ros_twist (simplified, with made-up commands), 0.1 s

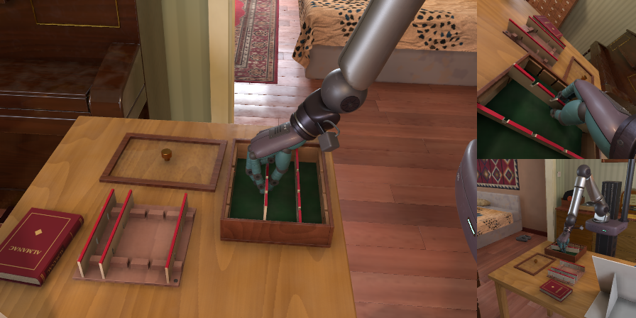R 475 -62 30, 4 -1 -100, 99 14 4, 0, tips 14 41 124, 23 51 126, 6 50 125, -10 44 56, -22 42 51. Camera 392 621 589, 16 -79 -59, -98 -21 1

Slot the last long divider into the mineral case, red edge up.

twist: {linear: {x: 0.002, y: 0.002, z: -0.010}, angular: {x: 0.07, y: -0.12, z: -0.09}}
gripper: {position: 0.000}
thumb: {thumb_x: 0.002, thumb_y: -0.030, thumb_z: -0.001}
index: {index_x: 0.001, index_y: 0.025, index_z: 0.003}
middle: {middle_x: -0.002, middle_y: 0.031, middle_z: 0.001}
ring: {ring_x: 0.000, ring_y: 0.000, ring_z: 0.000}
little: {little_x: 0.000, little_y: 0.000, little_z: 0.000}
